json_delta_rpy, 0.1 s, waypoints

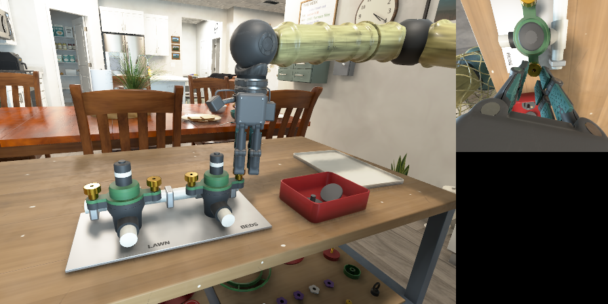R 619 107 917, 0 0 -100, 84 -55 0, 23. Camera 221 424 1105, 79 -53 -31, -55 -83 4

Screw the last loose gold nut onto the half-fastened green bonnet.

{"arm": {"position": {"x": -3.5, "y": 2.8, "z": -0.2}, "rotation": {"roll": 0.0, "pitch": 0.0, "yaw": -17.6}, "grip": 0.15}}
